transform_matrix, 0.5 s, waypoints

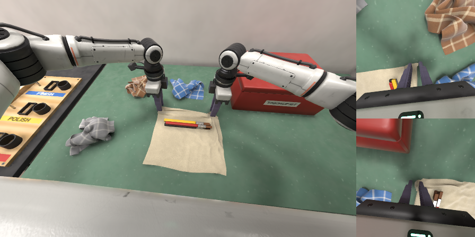R 522 -118 814, 0 -1 -100, -100 1 0, 23. L 532 134 813, 0 0 -100, 100 -2 0, 24. Base. Head 6 54. Camera 142 7 1267, 58 6 -81, 10 -99 0
right matrix: -0.014 -1.000 -0.002 0.522 -1.000 0.014 -0.006 -0.118 0.006 0.002 -1.000 0.814; gripper: 0.023
left matrix: 0.018 1.000 0.000 0.532 1.000 -0.018 0.003 0.134 0.003 0.000 -1.000 0.813; gripper: 0.024
base: 0.000 0.000 0.000
head: 0.101 0.949

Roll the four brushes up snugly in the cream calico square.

right matrix: -0.014 -1.000 -0.002 0.523 -1.000 0.014 -0.005 -0.118 0.005 0.002 -1.000 0.812; gripper: 0.015
left matrix: 0.017 1.000 -0.004 0.530 1.000 -0.017 -0.009 0.134 -0.009 -0.004 -1.000 0.811; gripper: 0.014
